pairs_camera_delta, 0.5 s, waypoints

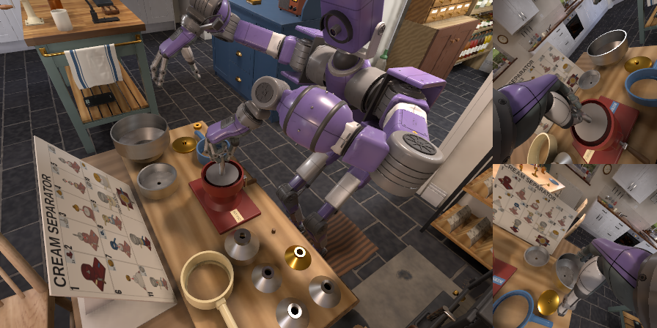R -200 -252 790, -5 73 68, -88 29 -37, 96, tips 15 -12 123, 21 106 124, 4 106 125, -13 107 122. L -64 -19 707, -7 74 67, 100 2 8, 8, tips 15 -34 124, 24 -58 125, 6 -56 126, -11 -43 56. Base. Camera 667, 4 -73 -69

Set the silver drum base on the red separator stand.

R: position x=+0 y=+0 z=+0 thumb thumb_x=+0 thumb_y=+0 thumb_z=+0 index index_x=+0 index_y=+0 index_z=+0 middle middle_x=+0 middle_y=+0 middle_z=+0 ring ring_x=+0 ring_y=+0 ring_z=+0 | L: position x=+0 y=+0 z=+0 rotation rx=+0.0 ry=+0.0 rz=-0.1 grip=+15 thumb thumb_x=+0 thumb_y=+6 thumb_z=+0 index index_x=+0 index_y=-7 index_z=+0 middle middle_x=+0 middle_y=-10 middle_z=+0 ring ring_x=+0 ring_y=+1 ring_z=+6 | base forward=+0 left=+0 turn_left=+0.0
